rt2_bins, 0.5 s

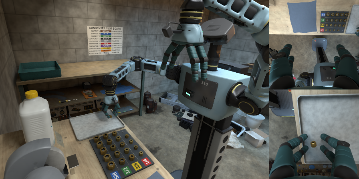R 470 -326 42, 0 6 -100, 100 -1 0, 33, tips 19 -24 131, 19 24 131, -19 24 131, -19 -24 131. L 443 157 452, 0 0 -100, 0 -100 0, 112, tips 19 66 131, 19 -66 131, -19 -66 131, -19 66 131. Base. Camera 819 489 581, -49 -78 -38, -86 52 5

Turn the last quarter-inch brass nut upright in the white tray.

0 127 130 110 128 128 128 212 128 134 128 128 121 128 128 122 128 128 133 128 128 128 128 128 128 128 0 128 128 128 128 128 128 128 128 128 128 128 128 128 128 128
